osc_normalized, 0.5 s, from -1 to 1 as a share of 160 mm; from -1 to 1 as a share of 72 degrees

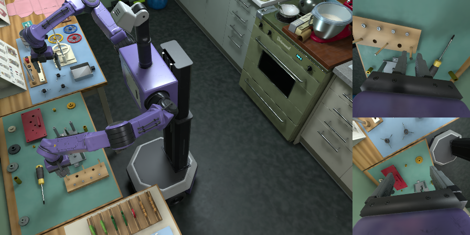R 470 -310 261, 0 0 -100, -97 26 0, 94. L 565 209 89, 0 0 -100, 100 0 0, 26. Base. Camera 389 988 1309, -28 -54 -79, -90 44 1

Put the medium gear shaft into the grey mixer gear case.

[0.000, 0.000, 0.000, 0.000, 0.000, 0.000, -1.00, -0.006, -0.002, -0.028, 0.000, 0.000, 0.000, 0.46, 0.000, 0.000, 0.000]
